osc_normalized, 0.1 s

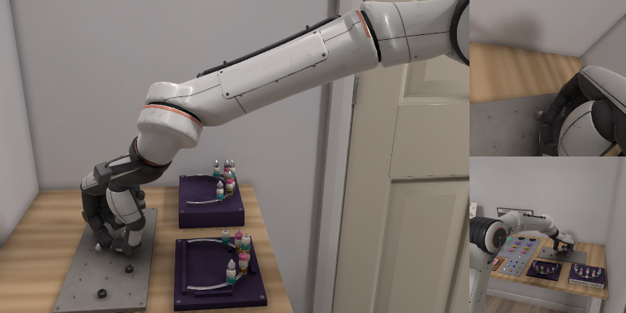R 667 -366 5, 1 -1 -100, 48 -88 1, 0, tips 24 53 155, 26 79 157, 9 62 103, -14 58 92, -30 56 83. Base. Camera 737 351 440, -35 -87 -36, -93 37 1

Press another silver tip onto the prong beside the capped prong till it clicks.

[0.000, 0.000, 0.005, 0.000, 0.000, 0.000, 1.00, 0.000, 0.000, 0.000, 0.000, 0.000, 0.000, 0.000, 0.003, -0.008, 0.000, 0.000, -0.012, 0.002, 0.003, -0.006, 0.000, 0.000, 0.000]
